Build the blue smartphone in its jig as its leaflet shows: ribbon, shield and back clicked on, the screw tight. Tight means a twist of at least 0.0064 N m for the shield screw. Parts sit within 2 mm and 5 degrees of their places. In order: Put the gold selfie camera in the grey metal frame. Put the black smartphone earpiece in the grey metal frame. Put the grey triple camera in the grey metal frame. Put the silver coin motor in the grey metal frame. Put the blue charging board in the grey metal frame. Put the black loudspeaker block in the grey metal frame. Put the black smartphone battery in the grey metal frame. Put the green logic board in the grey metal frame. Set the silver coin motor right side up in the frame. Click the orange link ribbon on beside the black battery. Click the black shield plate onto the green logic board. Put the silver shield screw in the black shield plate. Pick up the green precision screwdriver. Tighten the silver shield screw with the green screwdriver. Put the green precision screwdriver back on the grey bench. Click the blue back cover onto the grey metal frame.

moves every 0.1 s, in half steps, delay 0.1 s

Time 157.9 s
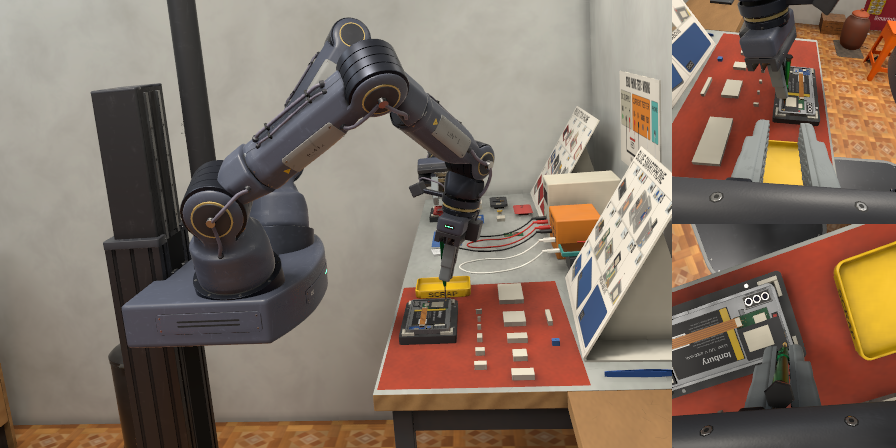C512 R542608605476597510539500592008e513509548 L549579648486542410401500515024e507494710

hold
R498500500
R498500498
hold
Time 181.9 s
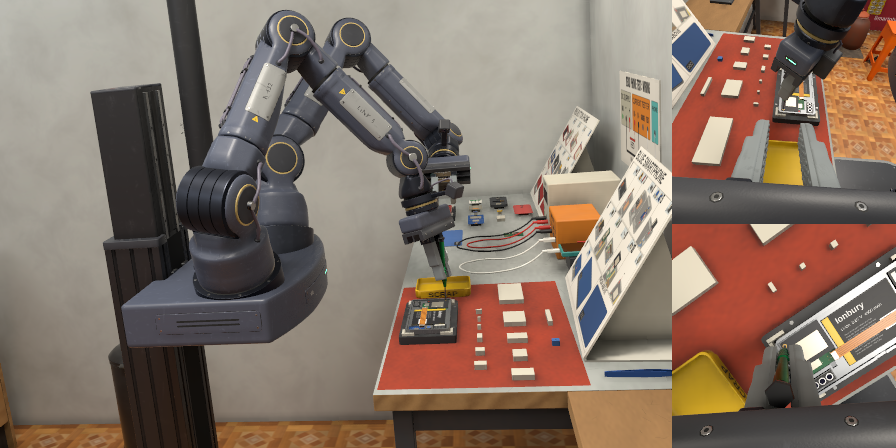C512 R542607605518596480427500432008e477494622 L549579648486542410401500515024e507494710

R498500500500590498500
R498500500500586500500
R498502498502584500500
R498502498502580500500
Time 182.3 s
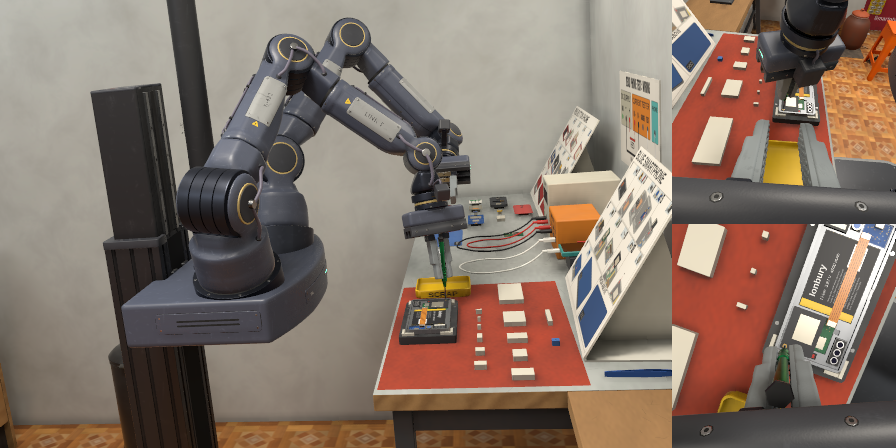C512 R542607605505596473402500481008e477502630 L549579648486542410401500515024e507494710

R498500498500572500500
R498500500500558500500
R498500498500536498500
R498500498502500498500
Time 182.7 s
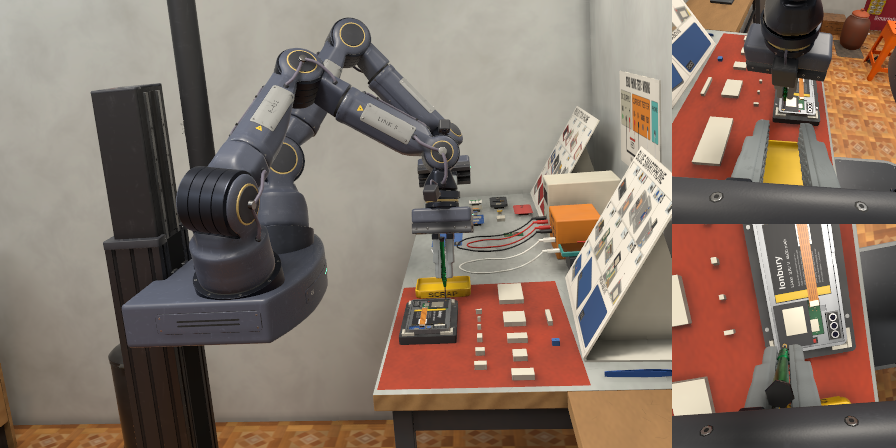C512 R542607605492596474405500530008e481510634 L549579648486542410401500515024e507494710

R498500498502470500500
R498498500500470500500
hold
hold
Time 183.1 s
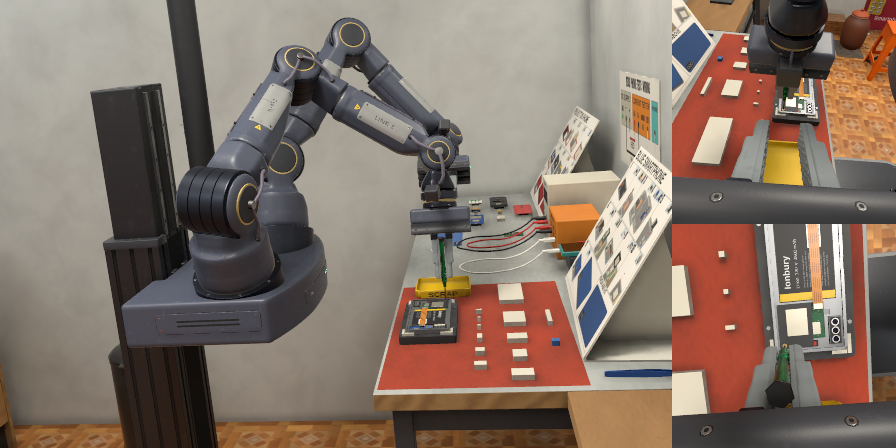C512 R542607605496596473401500515008e479508633 L549579648486542410401500515024e507494710

hold
R498498498502500500500
R498496498e498502502
R498492498
R498488500500496500500
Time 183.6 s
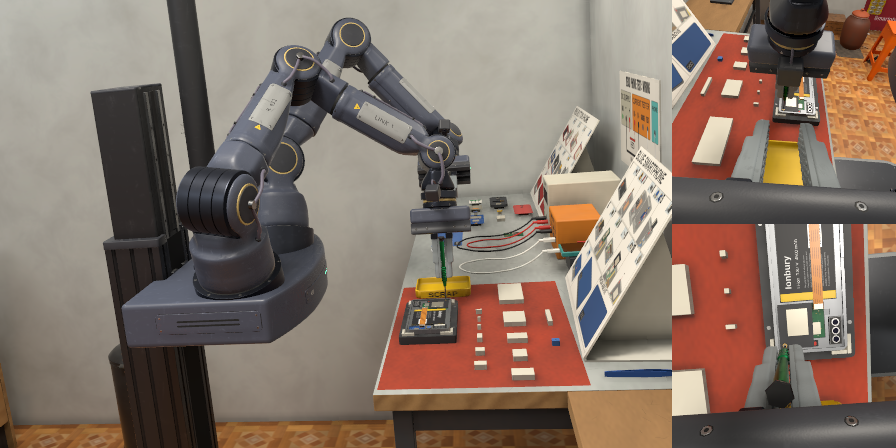C512 R542607605496596473401500515008e479508633 L549579648486542410401500515024e507494710

R498490498500482500500
R496494498500462500500
R496498498500438500500
R498498498500418500500
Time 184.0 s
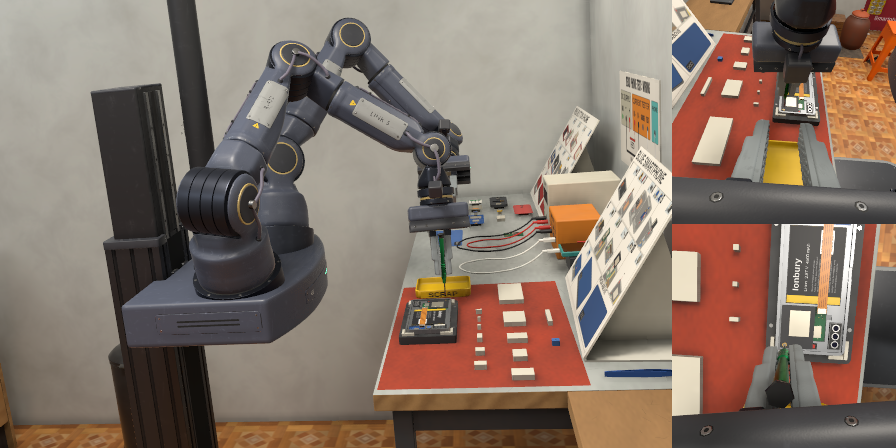C512 R542606605503596473401500489008e477503631 L549579648486542410401500515024e507494710

R498498498500402500500
R496498498500388500500
R496498498500384500500
R498500498500384500500
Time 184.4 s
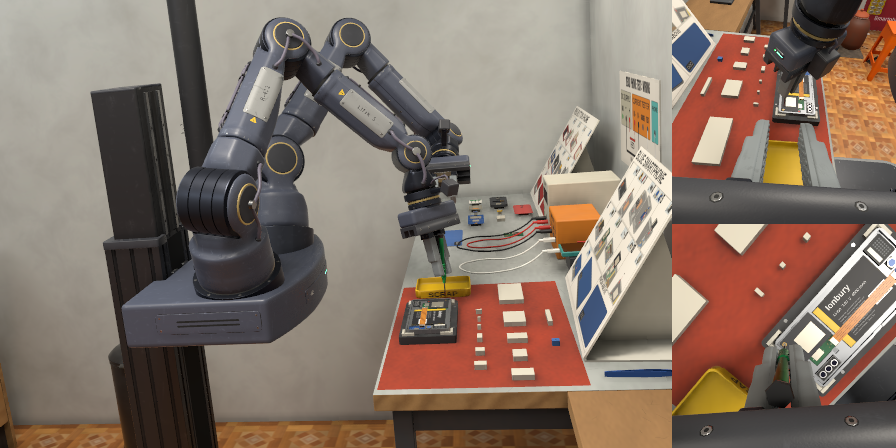C512 R541606605520596483436500423008e476491619 L549579648486542410401500515024e507494710

R498500498500388500500
R498498498500384500500
R498498498502384500500
R498498498502384500500
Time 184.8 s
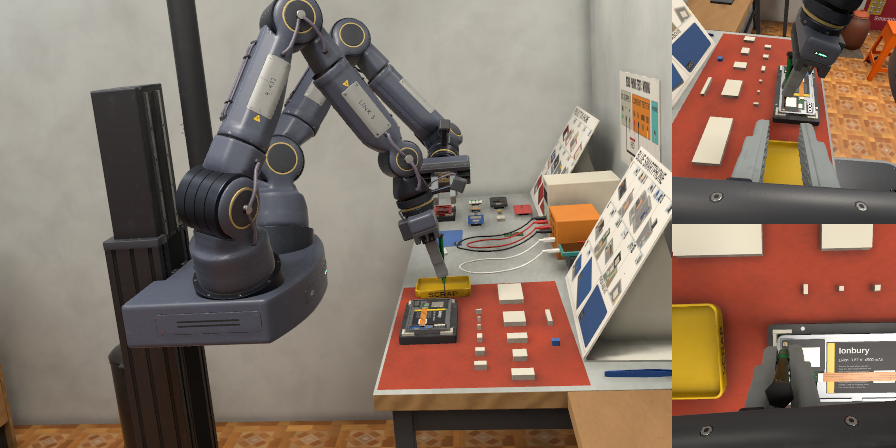C512 R541606605527596500502500400008e482484601 L549579648486542410401500515024e507494710

R500498498500386500500
R498498498500384500500
R500498498500386500500
R500498496500386500500
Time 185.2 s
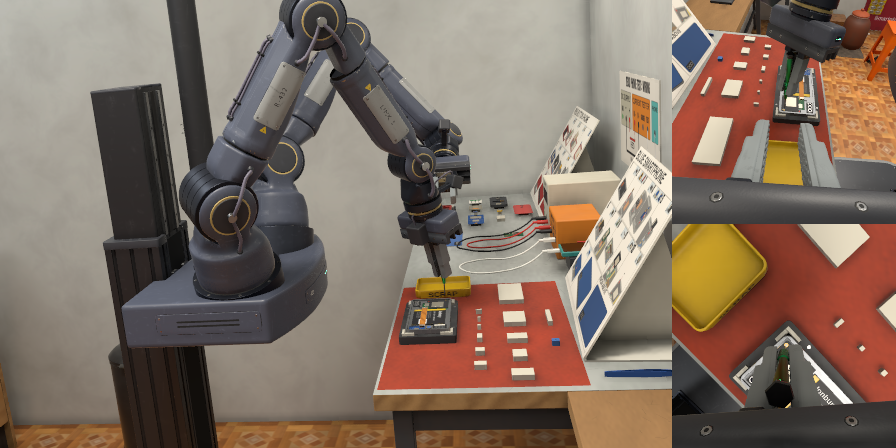C512 R541606605518596520574500433008e493484572 L549579648487542410401500515024e507494710

R500498498502384500500e540548410
R498500500502386500500
R498500500500384500500
R498500500500386500500
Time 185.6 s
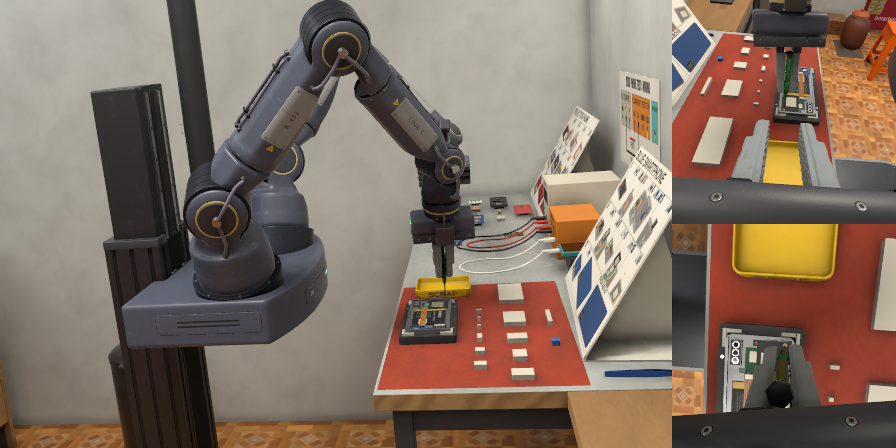C512 R542606605495596526598500520008e503496551 L549579648487543410401500515024e507494710

R498500500500386500500
R498500500500388500500
R498500500500394500500
R498500500500404500500
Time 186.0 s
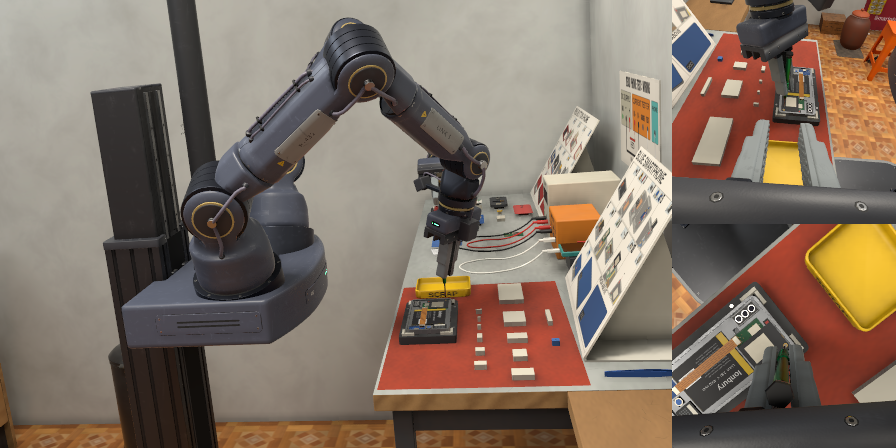C512 R542606605477596514554500584008e511505549 L549579648486543410401500515024e507494710

R498498500500426500500
R498498500500446500500
R498500500500472500500
R498500500
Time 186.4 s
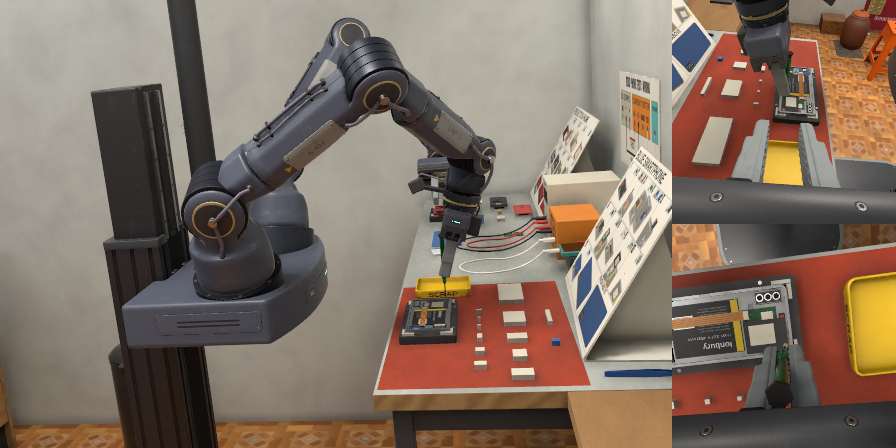C512 R542606605473596504517500599008e514508551 L549579648486542410401500515024e507494710

hold
hold
R498502500500506500500
R498504500500512500500
R498506498
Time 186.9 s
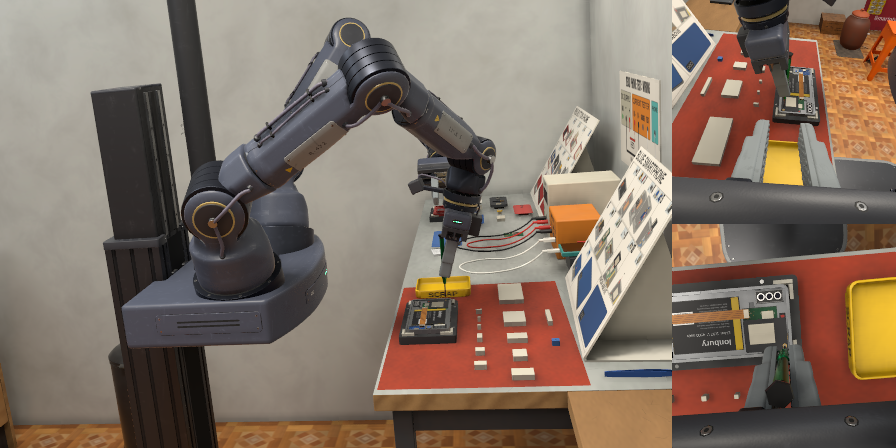C512 R542606605473596504518501598008e514509552 L549579648486542410401500515024e507494710

hold
R498502498
R498502498
hold
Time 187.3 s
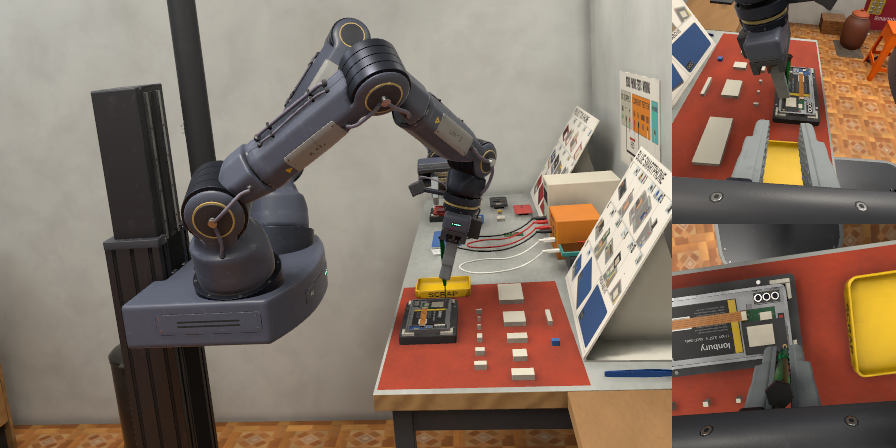C512 R542607605473596505520501598008e514509551 L549579648486542410401500515024e507494710

hold
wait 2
R498500500
R498500502
hold
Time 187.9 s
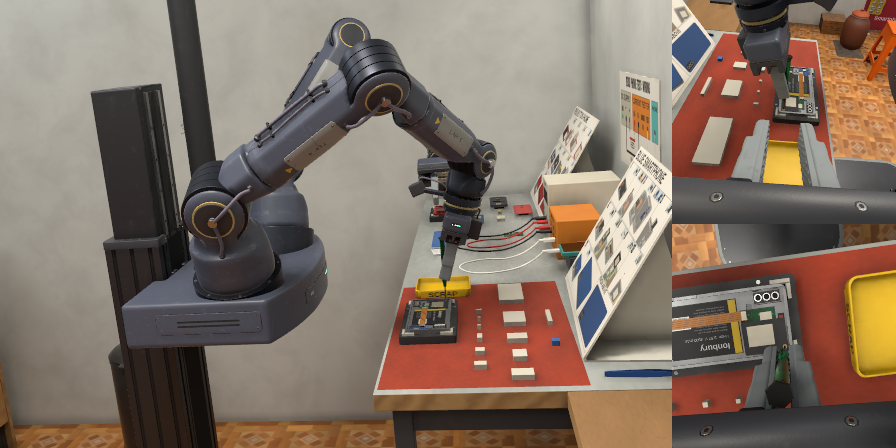C512 R542607605473596505520501598008e514509552 L549579648486542410401500515024e507494710

hold
R498500498
R498500496
R498500498
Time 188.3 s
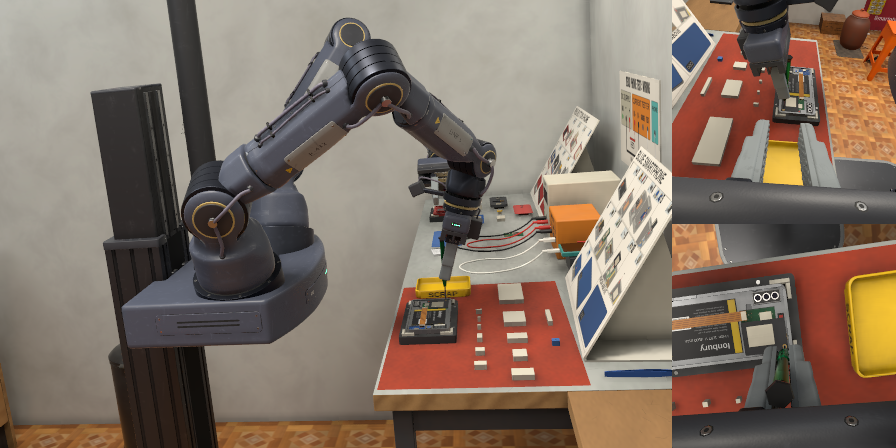C512 R542607605473596505520501598008e514509552 L549579648486542410401500515024e507494710

R500500500
R498500500
R494500498
R498498498
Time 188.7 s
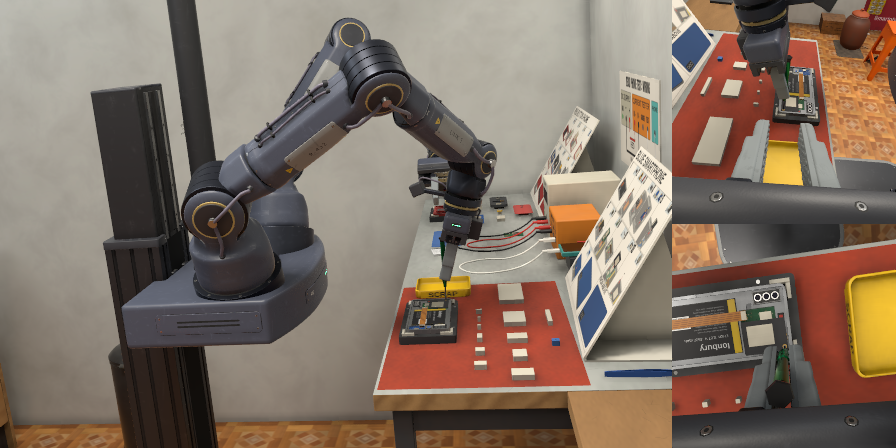C512 R542607605473596505520501598008e514509552 L549579648486542410401500515024e507494710

R500498498
R498500500
R494500500
R496500500
